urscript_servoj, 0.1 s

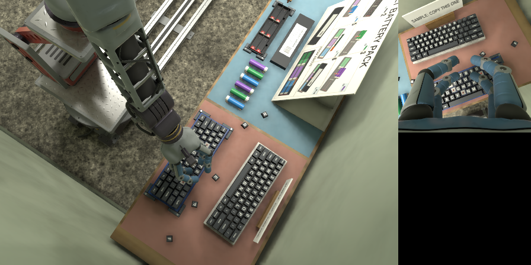R joints 24 38 129 -16 -23 104, 718 -203 123, 56 -14 -81, -34 -94 -8, 22, tips 18 -19 147, 18 19 147, -18 18 147, -18 -19 147. Torso joints 546. Camera 771 -305 926, -13 23 -97, 84 54 2
servoj([0.4189, 0.6663, 2.2529, -0.2719, -0.4025, 1.8070])
rq_move(211)
set_thumb([0.018, -0.019, 0.147])
set_index([0.018, 0.019, 0.147])
set_middle([-0.018, 0.018, 0.147])
set_ring([-0.018, -0.019, 0.147])
set_torso([0.546])

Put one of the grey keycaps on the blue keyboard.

servoj([0.3968, 0.7332, 2.2226, -0.2285, -0.4881, 1.7333])
set_index([0.018, 0.018, 0.147])
set_ring([-0.018, -0.018, 0.147])
